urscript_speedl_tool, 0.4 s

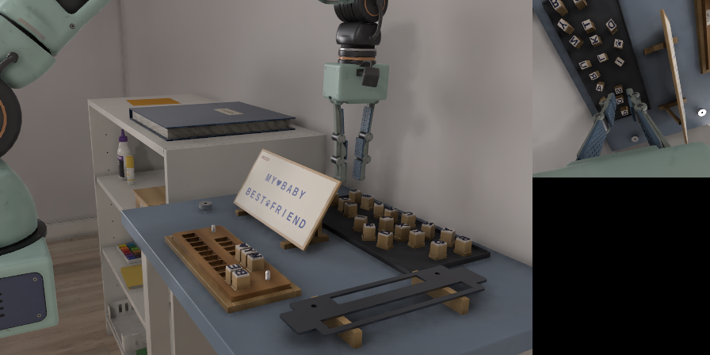R 150 237 928, -2 100 -1, -93 -2 -38, 25. Base. Camera 333, 0 26 96, 100 0 0

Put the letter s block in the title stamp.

speedl(in_tool([-0.011, -0.015, 0.076, 0.01, 0.00, 0.02]), a=5)
rq_move(208)
set_base([0.000, 0.000, 0.000])
